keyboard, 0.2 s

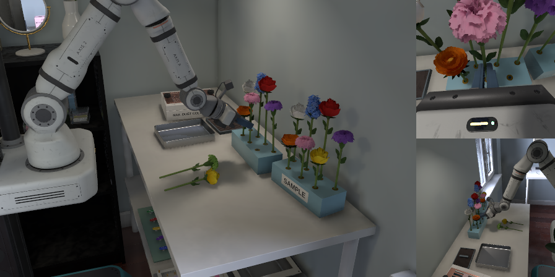R 131 531 1214, 80 53 27, 32 1 -95, 4. Camera 660, 0 43 90, 100 1 0

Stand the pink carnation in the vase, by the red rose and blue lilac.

> f15 x4
